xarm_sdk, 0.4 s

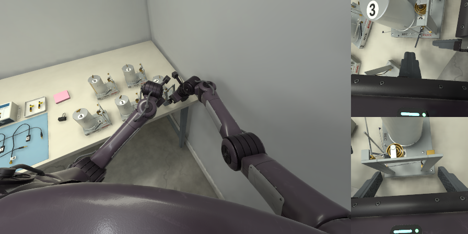R 663 129 27, 29 51 -81, 87 -49 0, 110. L 601 213 72, 52 22 -83, -43 -77 -47, 0. Camera 127 14 640, 55 10 -83, 18 -98 0
right.set_servo_cartesian([662.8, 128.9, 27.0, 179.7, -36.1, 61.0])
right.set_gripper_position(849)
left.set_servo_cartesian([600.9, 212.7, 72.4, -150.2, -17.5, -39.2])
left.set_gripper_position(0)

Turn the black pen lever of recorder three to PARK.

right.set_servo_cartesian([636.1, 108.4, 75.9, 179.7, -36.0, 61.0])
right.set_gripper_position(850)
left.set_servo_cartesian([571.2, 200.3, 120.0, -150.2, -17.4, -39.2])
left.set_gripper_position(286)
